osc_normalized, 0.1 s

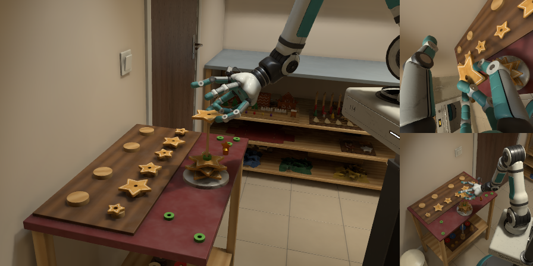R 491 -211 215, 82 18 -54, -55 47 -68, 76, tips 0 -93 146, 34 -13 149, -6 -8 130, -22 28 149, -86 -28 147. Base. Camera 684 790 566, -14 -91 -38, -99 14 4

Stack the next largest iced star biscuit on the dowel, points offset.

[-0.001, 0.000, -0.025, 0.000, 0.000, 0.000, 0.22, 0.000, 0.000, 0.000, 0.000, 0.000, 0.000, 0.000, 0.000, 0.000, 0.000, 0.000, 0.000, 0.000, 0.000, 0.000, 0.000, 0.000, 0.000]
